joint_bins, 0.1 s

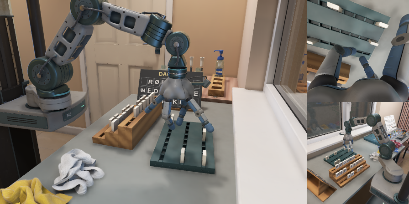R joints 39 -40 32 85 0 63 117, 632 -97 124, 1 0 -100, -44 -90 -1, 19, tips 0 -19 158, 124 0 138, 0 19 158, -124 0 138. Torso joints 524. Base. Camera 718 -806 449, -21 92 -33, 97 23 1

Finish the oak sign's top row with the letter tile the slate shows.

119 143 140 111 128 133 153 30 128 128 128 128 128 128 128 128 128 128 128 128 128 128 128 128
